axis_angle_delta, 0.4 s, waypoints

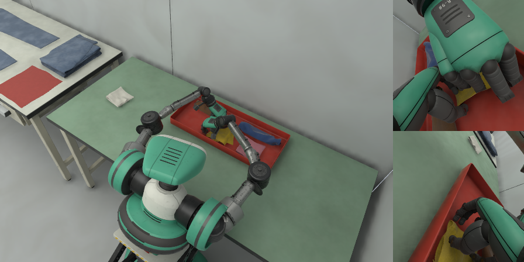R 613 111 25, 20 1 -98, -1 100 1, 30, tips 15 24 124, 24 69 125, 6 69 125, -10 40 66, -22 39 59. L 698 110 22, 8 -1 -100, 0 100 -1, 28, tips 15 -25 124, 23 -68 125, 6 -68 125, -10 -40 66, -21 -39 59. Base. Camera -324 -413 1274, 55 36 -76, 57 -82 3

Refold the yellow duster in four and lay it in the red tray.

right position: 0.0 0.0 -0.3; gripper: 2.7; thumb: 0.0 0.2 0.0; index: 0.0 -0.2 0.0; middle: 0.0 -0.2 0.0; ring: 0.0 0.0 -0.1; little: 0.0 0.0 0.0
left position: 0.0 0.0 -0.4; rotation: 0.99 -0.10 -0.04 0.1; gripper: 2.6; thumb: 0.0 -0.2 0.0; index: 0.1 0.2 0.0; middle: 0.0 0.3 0.0; ring: 0.0 0.0 0.0; little: 0.1 0.0 -0.1
